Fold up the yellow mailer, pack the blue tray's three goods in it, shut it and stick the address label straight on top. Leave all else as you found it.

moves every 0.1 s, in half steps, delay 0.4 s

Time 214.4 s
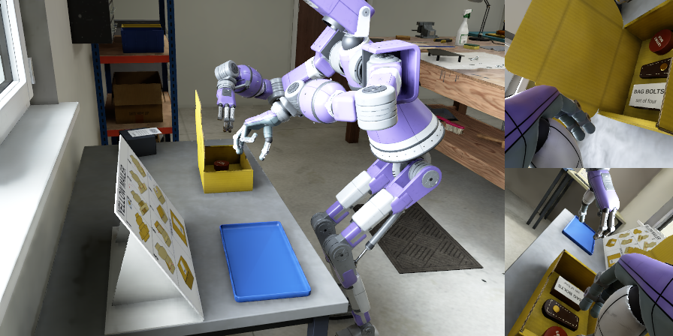C522 R480626654492597478510479403029t515525624i524569625m506569625r490540566e527612733 L501623585476590465591509460057t515489625i524417626m506417626r490460566e575571528

hold
hold
hold
hold
R500502500 L494494497511498498500t500498500i500502500m500503500
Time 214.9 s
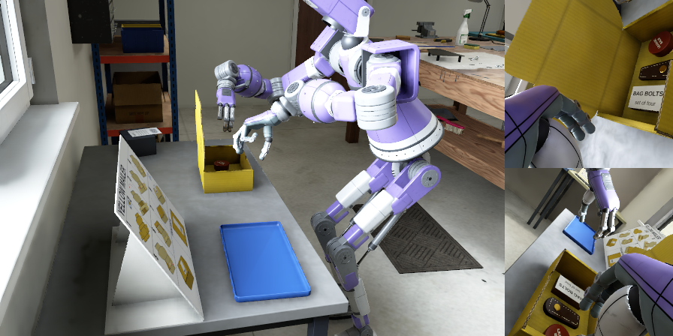C522 R479626654492597478511479403029t515525624i524569625m506569625r490540566e527612734 L501623586476590465591509460057t515489625i524417626m506417626r490460566e575571530

R500504500 L489486496523496496500t500492500i500508500m500508500
R500506498 L483478493538492493500t500488500i500512500m500513500
R500508498 L478472489551490492500t500489500i500512500m500511500
R500508498 L474468489554488492500t500496500i500506500m500506500
R500508498 L474468489556488493500t500497500i500503500m500503500
R500508498500502500500 L476470489554490492500t500499499i500502499m500502499
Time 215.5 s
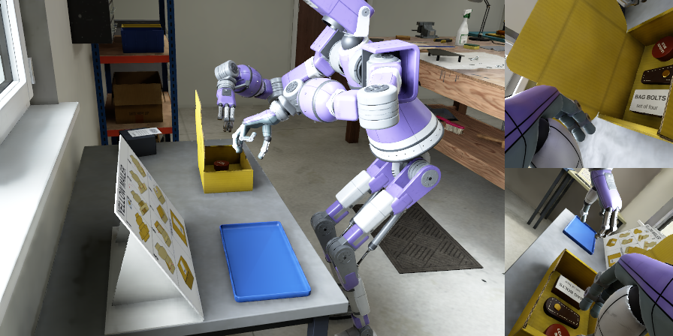C522 R479626655492597478511479403029t515525624i524569625m506569625r490540566e527612735 L500622586478593471592510462052t515487625i524420626m506420626r490460566e577570529

R500510498 L476472489554490492500t500492498i499505499m500504498r500500499
R500508500 L476472489554488492500t500499500i500501500m500501500r500500501
R500508500 L474474489557488491500t500495500i500502500m500502500r500500499
R500508500 L476474489555490490500t500502501i500498501m500498501r500500501
R500510500 L475476491557488491500i500498500
